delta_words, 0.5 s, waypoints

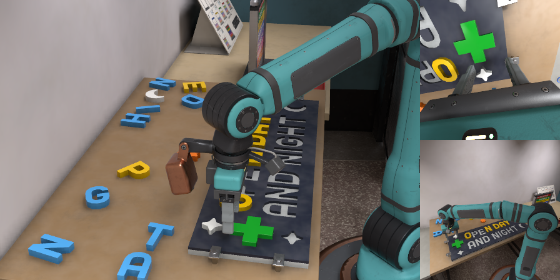R 37 648 905, 0 100 0, -18 0 -98, 61. Base. Camera 718, 0 47 88, 100 0 0

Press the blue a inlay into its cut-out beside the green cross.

R left 161 down 20 near 60 tipaway 0
